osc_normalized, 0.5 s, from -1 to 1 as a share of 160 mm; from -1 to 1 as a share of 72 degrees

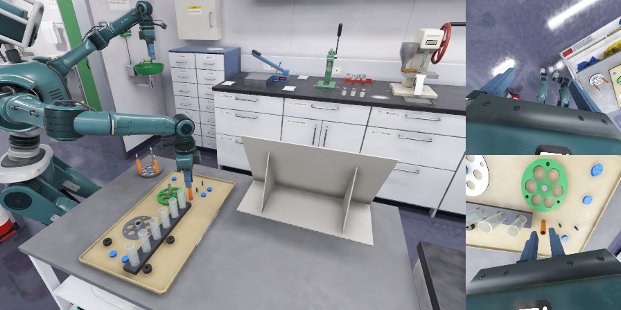R 517 -469 83, 0 0 -100, 36 93 0, 22. L 531 233 405, 0 0 -100, 0 -100 0, 110. Base. Camera 388 -1202 592, 33 81 -49, 92 -38 -2

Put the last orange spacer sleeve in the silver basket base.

[0.001, 0.001, -0.137, 0.000, 0.000, 0.000, 0.59, 0.000, 0.000, 0.000, 0.000, 0.000, 0.000, -1.00, 0.000, 0.000, 0.000]
